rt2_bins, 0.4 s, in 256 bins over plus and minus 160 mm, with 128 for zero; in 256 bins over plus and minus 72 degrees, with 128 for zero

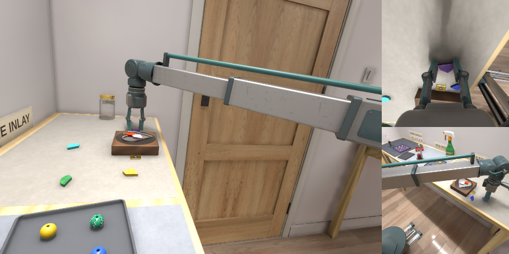R 585 -816 971, 0 0 -100, -100 -4 0, 35. Base. Camera 751 -7 1227, -44 -85 -28, -90 43 12

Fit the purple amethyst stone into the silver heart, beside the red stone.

0 129 143 151 128 128 114 178 128 128 128
